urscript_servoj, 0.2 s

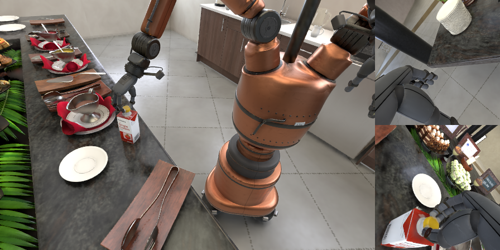R joints 70 29 9 105 -38 -6 10, 317 -618 151, 0 0 -100, 77 -64 0, 20, tips 13 24 104, 18 56 105, 3 57 105, -11 51 102. L joints -36 27 -1 109 117 -39 -103, 471 -31 358, 0 0 -100, -100 0 0, 81, tips 13 10 103, 18 -89 104, 3 -89 105, -11 -90 102. Torso joints 278. Camera 860 -376 564, -76 -3 -65, -10 99 6
servoj([1.2131, 0.5035, 0.1550, 1.8270, -0.6609, -0.1019, 0.1733]) # right
rq_move(192) # right
set_thumb([0.013, 0.024, 0.104]) # right
set_index([0.018, 0.056, 0.105]) # right
set_middle([0.003, 0.057, 0.105]) # right
set_ring([-0.011, 0.051, 0.102]) # right
servoj([-0.6264, 0.4639, -0.0175, 1.9036, 2.0416, -0.6854, -1.7893]) # left
rq_move(0) # left
set_thumb([0.013, 0.010, 0.103]) # left
set_index([0.018, -0.089, 0.104]) # left
set_middle([0.003, -0.089, 0.105]) # left
set_ring([-0.011, -0.090, 0.102]) # left
set_torso([0.278])

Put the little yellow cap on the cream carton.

servoj([1.2126, 0.5041, 0.1543, 1.8259, -0.6604, -0.1010, 0.1734]) # right
rq_move(239) # right
set_thumb([0.014, 0.036, 0.100]) # right
set_index([0.017, 0.048, 0.103]) # right
set_middle([0.003, 0.051, 0.103]) # right
